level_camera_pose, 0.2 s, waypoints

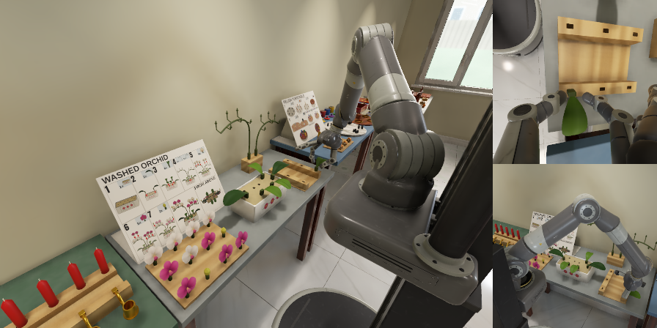R 388 561 1069, -30 96 -1, -72 -22 66, 27, tips 0 -27 176, 30 125 156, 0 24 178, -30 125 157. Base. Camera 642, 1 48 88, 100 -3 0
R597640517470596499428478566027t500500500i500500500m500500500r500500500 B500500500

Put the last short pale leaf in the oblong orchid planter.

R597644517471596499428478566019t500505500i500500499m500495500
